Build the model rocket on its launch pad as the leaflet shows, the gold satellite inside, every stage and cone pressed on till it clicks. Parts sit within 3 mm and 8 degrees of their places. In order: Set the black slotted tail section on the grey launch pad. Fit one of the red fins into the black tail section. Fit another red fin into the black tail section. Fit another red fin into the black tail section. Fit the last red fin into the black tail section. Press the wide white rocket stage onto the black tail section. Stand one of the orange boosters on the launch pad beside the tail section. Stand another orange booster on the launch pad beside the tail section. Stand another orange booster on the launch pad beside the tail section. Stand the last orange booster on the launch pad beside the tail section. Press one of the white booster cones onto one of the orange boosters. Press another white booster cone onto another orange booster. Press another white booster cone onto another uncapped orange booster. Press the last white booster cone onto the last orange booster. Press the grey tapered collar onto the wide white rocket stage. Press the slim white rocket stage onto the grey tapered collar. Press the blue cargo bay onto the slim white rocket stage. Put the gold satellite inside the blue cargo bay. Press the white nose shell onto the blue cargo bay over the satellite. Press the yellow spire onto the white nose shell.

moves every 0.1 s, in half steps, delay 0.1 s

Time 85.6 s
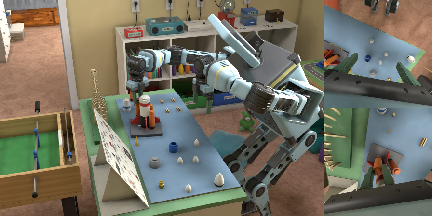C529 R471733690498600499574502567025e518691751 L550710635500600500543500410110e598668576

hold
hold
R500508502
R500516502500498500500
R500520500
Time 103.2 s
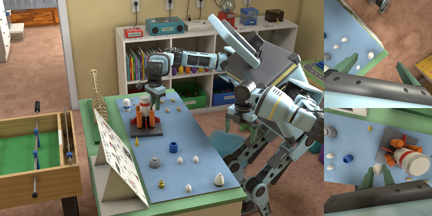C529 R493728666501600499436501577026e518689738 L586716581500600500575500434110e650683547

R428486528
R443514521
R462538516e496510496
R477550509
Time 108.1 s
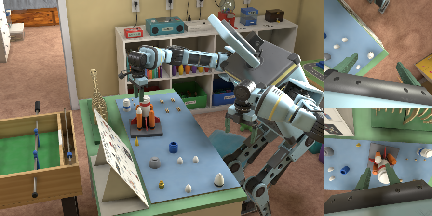C529 R474718673500600500451500587043e519684733 L586716581500600500575500434110e650683547

R502460496500528500500e509474489
R502474498500518500500e507484495
R500488500
R500498500500502500500
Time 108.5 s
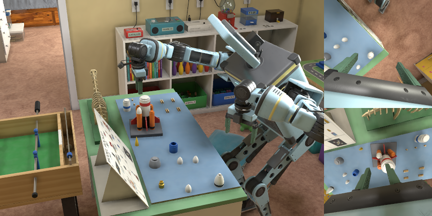C529 R475708673500600499472501596043e521678731 L586716581500600500575500434110e650683547

hold
hold
B501498496
B504493485
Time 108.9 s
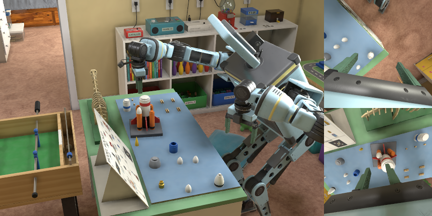C529 R475708673500600499473501596043e521678730 L586716581500600500575500434110e650683547

B509485470
B513477456
B516471445
B517468438
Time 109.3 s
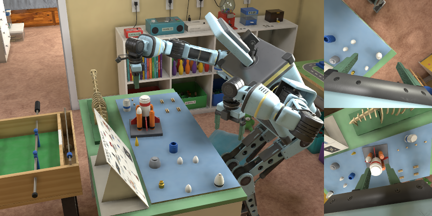C529 R468708690499600499481500598043e519678745 L571716590500600500569500428110e633683551

B518468437
B517470441
B514474449
R502498498 B511480459
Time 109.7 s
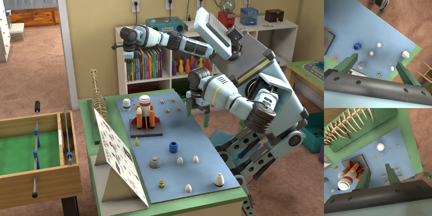C529 R458708734500600499500501600043e518678778 L540716617501600500555500416110e593683566

B507487473
hold
hold
hold
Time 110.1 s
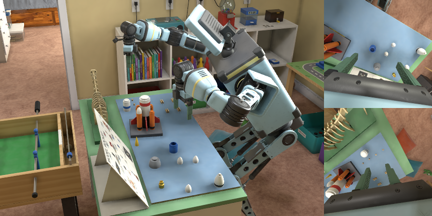C529 R456708755500600499509501600043e520678793 L528716631501600500547499412110e577683576

hold
hold
hold
hold
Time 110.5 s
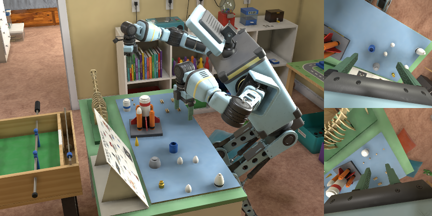C529 R456708754499600499508501600043e520678792 L529716630500600500548500412110e577683575

hold
E508499
E529497
E561493
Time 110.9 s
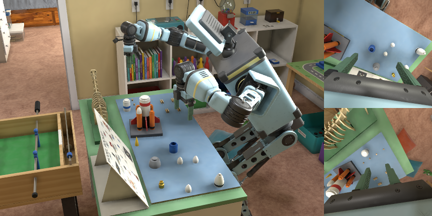C529 R456708754499600499508501600043e520678792 L529716630500600500548500412110e577683575

E594490
E620487
E633486
E632486
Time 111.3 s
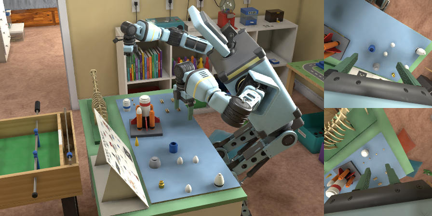C529 R456708754499600499508501600043e520678792 L529716630500600500548500412110e577683575

E616487
E587490
E551494
hold
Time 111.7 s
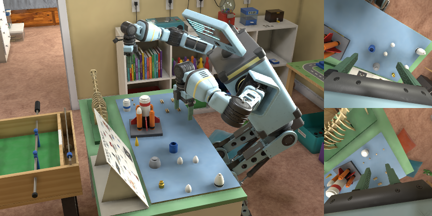C529 R456708754499600499508501600043e520678792 L529716630500600500548500412110e577683575

hold
hold
hold
hold
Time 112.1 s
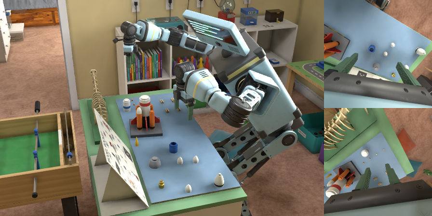C529 R456708754499600499508501600043e520678792 L529716630500600500548500412110e577683575

hold
L498518490
L496540478
L495562466
L493578457500500500460
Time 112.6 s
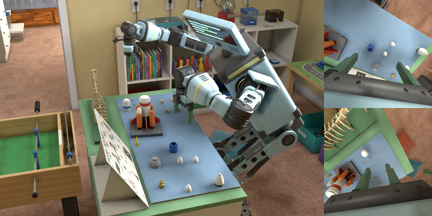C529 R456708754499600499508501600043e520678792 L528722627500600500548500412110e579685574

L493586454500500500460
L493586454500500500460
L493586454500502500460
L493586457499502502464e525518490
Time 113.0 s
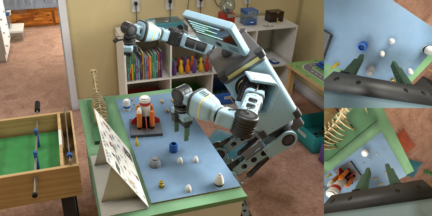C529 R456708754499600499508501600043e520678792 L526741617501600500547500412071e585693570

L495578464499500502500
L495564475
L498548485
L498530493
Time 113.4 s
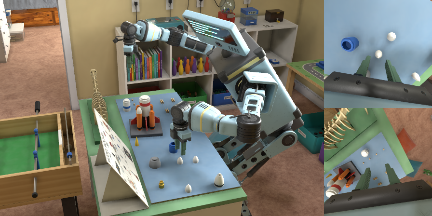C529 R456708754499600499508501600043e520678792 L525757610500600500547500412043e589697569

L500514497
L500504500
hold
hold
hold
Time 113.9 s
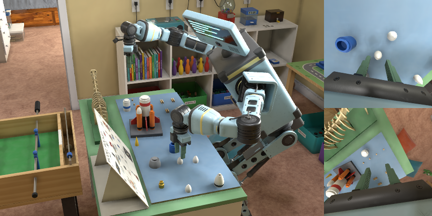C529 R456708754499600499508501600043e520678792 L525759609500600500547500412043e590699569

L500514500
L500528500
L502538501
L502538501
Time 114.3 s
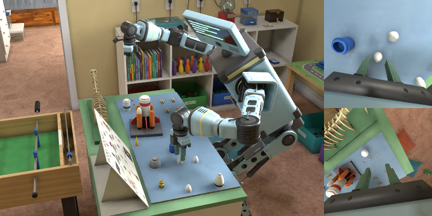C529 R456708754499600499508501600043e520678792 L525763609500600500547500412043e589699569

L500532500
L500520500
L500512500
hold
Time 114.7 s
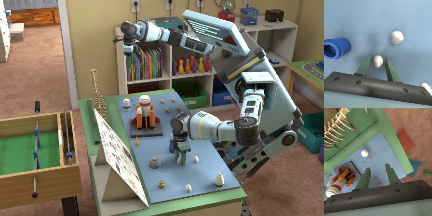C529 R456708754499600499508501600043e520678792 L525769609500600500547500412043e589701569

L500502500
L500500500500502500460
L500500500500502500460
L500500500500500500466
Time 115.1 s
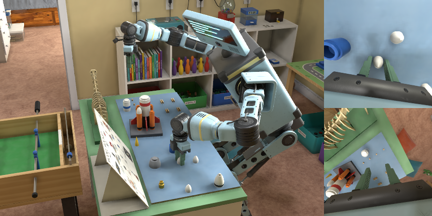C529 R456708754499600499508501600043e520678792 L525770609500600500547500412028e589701569

hold
hold
hold
L502478504
L501456511
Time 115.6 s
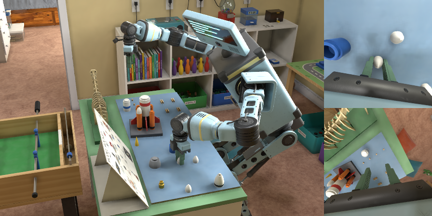C529 R456708754499600499508501600043e520678792 L525769609500600500547500412026e589701569

L501440535
L504434562
L507440580e456476514
L509452590501500498500e449474519
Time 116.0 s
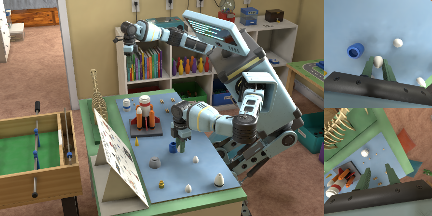C529 R456708754499600499508501600043e520678792 L526756619500600500547500412026e586699570

L508462594e437478527
L507470599e431480533
L506476600e427482538
L503474600e425476546
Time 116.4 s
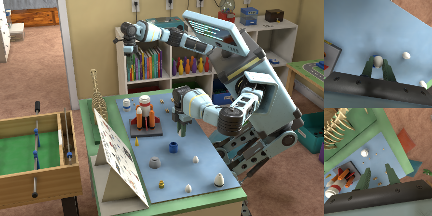C529 R456708754499600499508501600043e520678792 L527748640500600500547500412026e572694576

L494476598
L478472598
L461472591
L448472582
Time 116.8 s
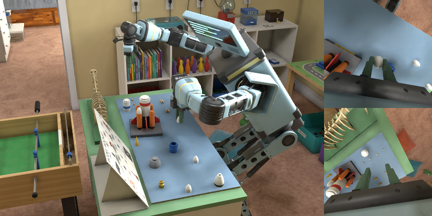C529 R456708754499600499508501600043e520678792 L524743661501600500547499412026e555689589

L435472571e444480573
L427474566e451478574
L422474562
L422476559
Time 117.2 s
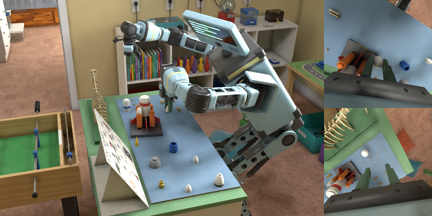C529 R456708754499600499508501600043e520678792 L510736677501600500547499412026e541685605

L423478558500500503500
L429484555
L441492547
L454502534
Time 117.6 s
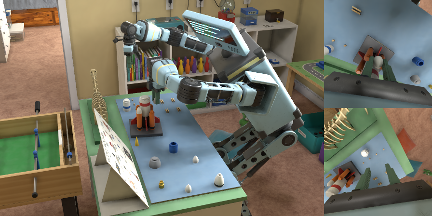C529 R456708754499600499508501600043e520678792 L493732689501600500547500412026e533683622

L470512519
L484518510
L493514505
hold
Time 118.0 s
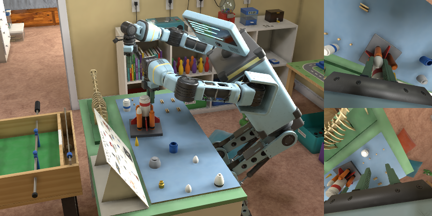C529 R456708754499600499508501600043e520678792 L488734694500600500547500412026e531684630

hold
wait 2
L500506497
L500514497498502499500
L500518497
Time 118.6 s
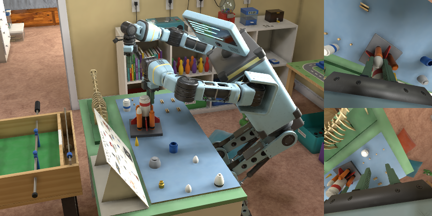C529 R456708754499600499508501600043e520678792 L488735694500600500547500412026e530685630

L500518500
L500516500
L500512500
L500508500
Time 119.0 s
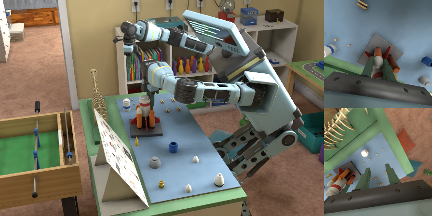C529 R456708754499600499508501600043e520678792 L488739693501600500546499411026e530687630

hold
hold
L500514500
L500524500
L500532500500500500500
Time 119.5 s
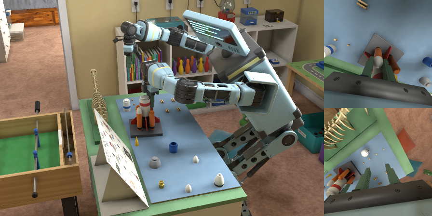C529 R457708754499600499508501600043e520678792 L488740693500600500546500411026e530687630

L500538500
hold
hold
L501522498
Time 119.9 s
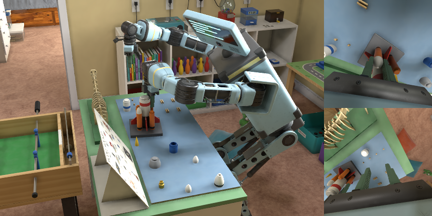C529 R457708754499600499508501600043e520678792 L488740693499600500546500411026e530688630

L501508498
L500498500
L500490500
L500488500
